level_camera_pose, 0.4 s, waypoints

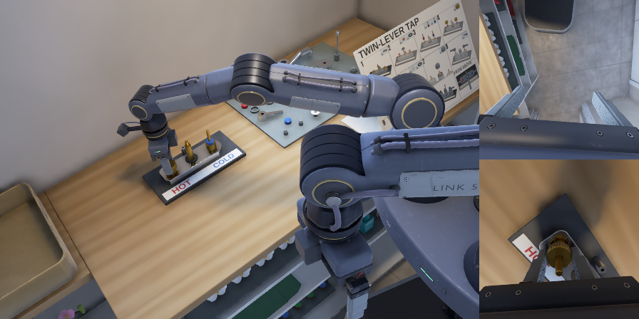R -331 913 905, 0 100 0, -8 0 100, 38. L 47 592 339, 0 100 0, 35 0 -94, 110. Base. Camera 974, -10 71 70, 99 14 0
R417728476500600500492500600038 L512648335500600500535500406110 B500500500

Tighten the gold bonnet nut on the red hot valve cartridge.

R417728476500600500491500600053
